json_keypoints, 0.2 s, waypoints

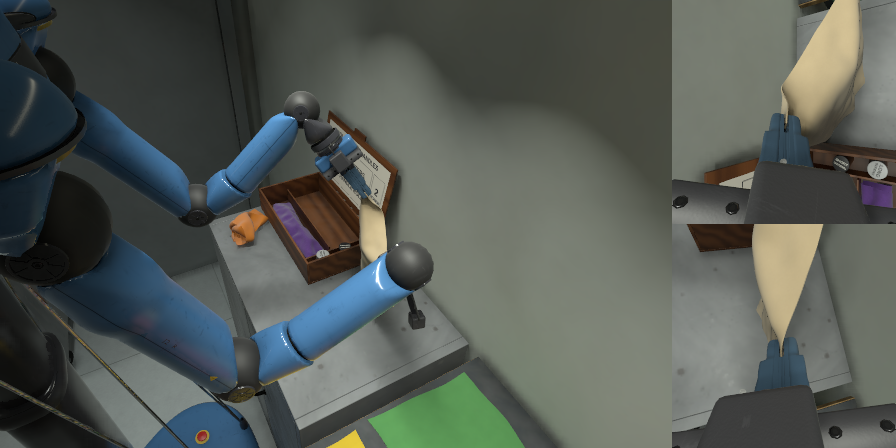R 563 -180 229, 30 52 -80, 95 -11 28, 2. L 610 1 326, 42 -47 -77, -81 20 -56, 2. Base. Camera 171 -632 880, 38 66 -65, 87 -50 0
{"right": {"points": [527.7, -242.4, 325.2, 552.7, -179.2, 225.6, 573.9, -181.6, 231.9]}, "left": {"points": [560.2, 57.6, 418.5, 601.7, 2.8, 319.5, 619.3, -1.6, 331.7]}, "base": [0.0, 0.0, 0.000]}

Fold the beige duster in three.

{"right": {"points": [545.7, -237.5, 362.3, 577.5, -194.0, 254.4, 601.0, -196.9, 263.1]}, "left": {"points": [569.1, 63.9, 406.8, 610.7, 4.8, 310.5, 628.6, 4.4, 320.7]}, "base": [0.0, -0.3, 0.000]}
